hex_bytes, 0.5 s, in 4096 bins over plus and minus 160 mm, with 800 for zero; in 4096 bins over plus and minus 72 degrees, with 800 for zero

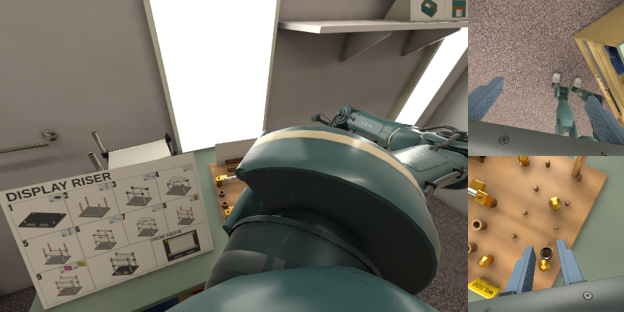R 314 464 587, -27 94 21, 60 0 80, 30. L -495 270 -222, 0 100 0, 44 0 90, 110. Base. Head -64 38. Camera 570, 0 62 78, 100 0 0

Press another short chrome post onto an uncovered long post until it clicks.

7757F6973800800800BB3800800800800800800000800800800800800
